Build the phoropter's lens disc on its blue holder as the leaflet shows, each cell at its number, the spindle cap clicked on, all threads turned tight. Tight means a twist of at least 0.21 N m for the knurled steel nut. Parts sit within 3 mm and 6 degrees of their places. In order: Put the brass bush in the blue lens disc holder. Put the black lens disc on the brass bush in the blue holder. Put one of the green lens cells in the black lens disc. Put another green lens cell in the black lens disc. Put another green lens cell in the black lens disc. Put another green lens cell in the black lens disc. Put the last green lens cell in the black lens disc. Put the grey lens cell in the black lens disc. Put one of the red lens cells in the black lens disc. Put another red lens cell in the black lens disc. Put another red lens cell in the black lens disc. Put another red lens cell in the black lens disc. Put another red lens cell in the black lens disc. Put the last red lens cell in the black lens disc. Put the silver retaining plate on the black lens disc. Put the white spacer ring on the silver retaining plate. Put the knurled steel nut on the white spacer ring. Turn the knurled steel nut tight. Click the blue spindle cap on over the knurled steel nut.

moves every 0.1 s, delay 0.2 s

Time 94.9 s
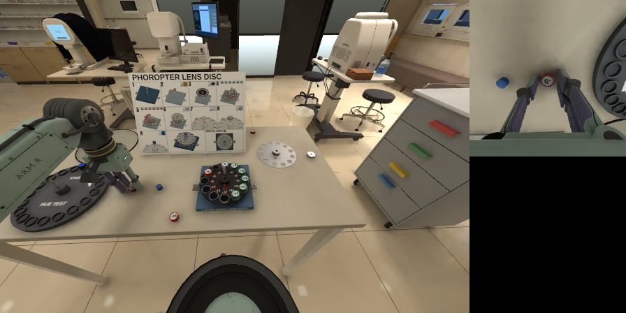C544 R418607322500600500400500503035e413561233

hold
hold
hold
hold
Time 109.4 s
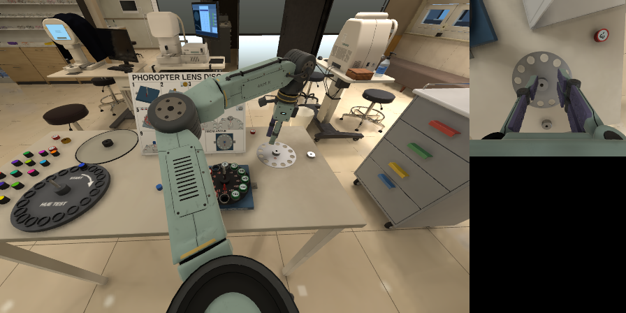C544 R539595373488599501522501598035e472550323

R501510554e540512512
R480512539e513510506
R460513523e482507500
R453509511e467504496
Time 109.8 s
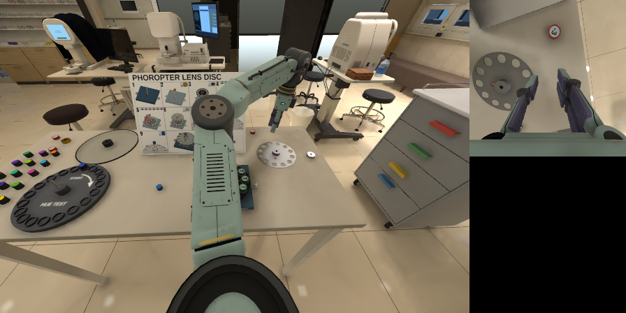C544 R544598396488599502525501597035e491554329

R461505503e469500495
R474502500
R483500500500500500500
R492500500
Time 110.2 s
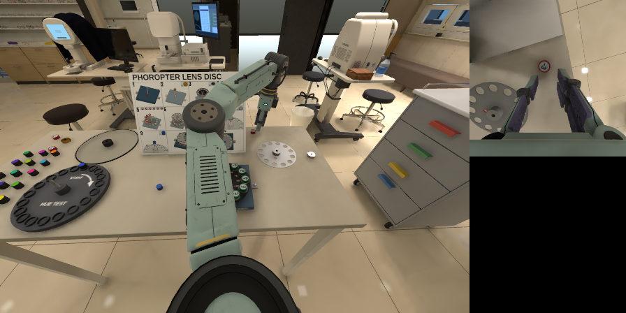C544 R528602402488599503525500597035e482556328

hold
hold
R500505500
R500510500
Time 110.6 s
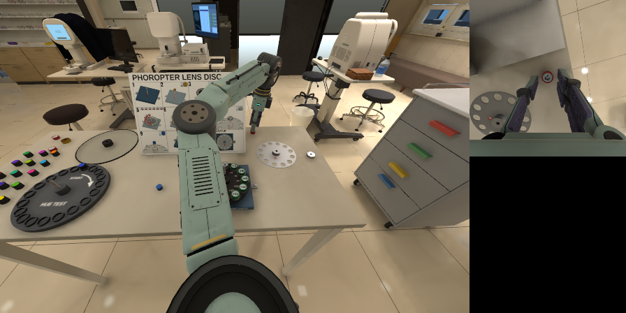C544 R523602402488599503525500597035e478556328

R500512500
R500509500
R500506500
hold
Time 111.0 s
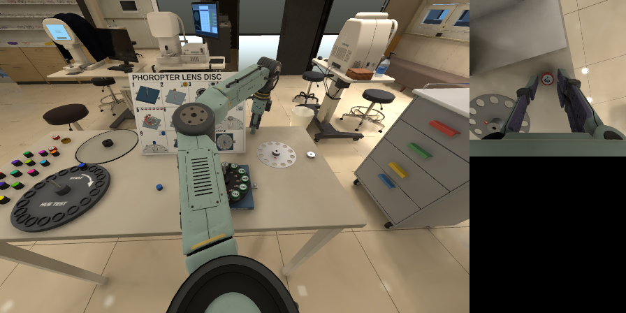C544 R524606402488599503525500597035e478558328

R500502500
hold
hold
hold
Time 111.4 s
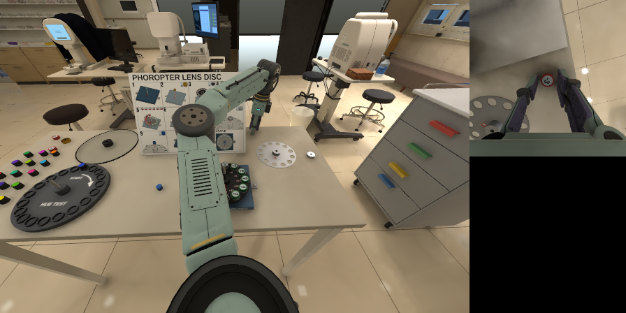C544 R524607402488599503525500597035e477559328

R500500500500500500480
hold
hold
hold
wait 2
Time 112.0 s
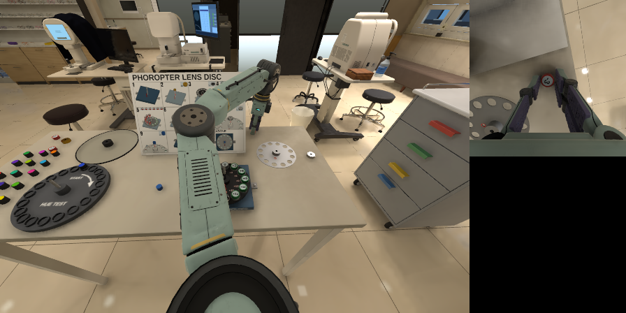C544 R524607402488599503525500597024e477559328

hold
hold
R500500500500500500490
hold
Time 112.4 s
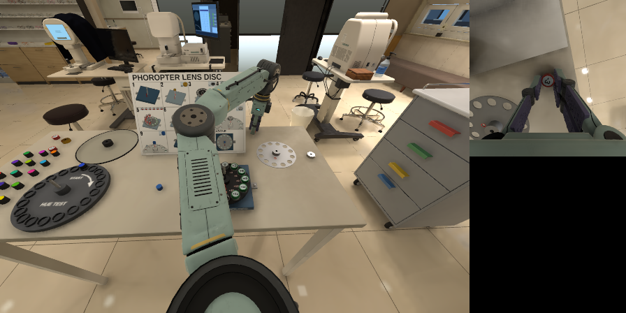C544 R524607402488599503525500597022e477559328

hold
hold
hold
R504492500
R510485500
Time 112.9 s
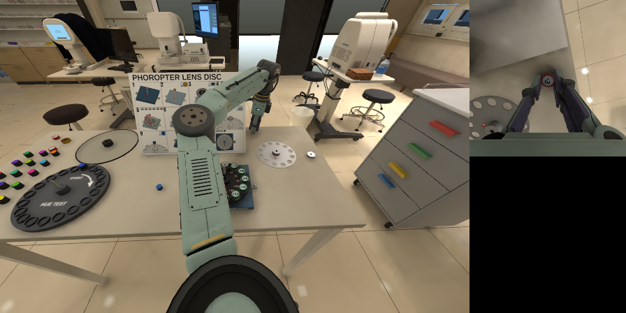C544 R524607402488599503525500597022e477559328

R524486500
R537491499e531494505
R540490487
R533486473
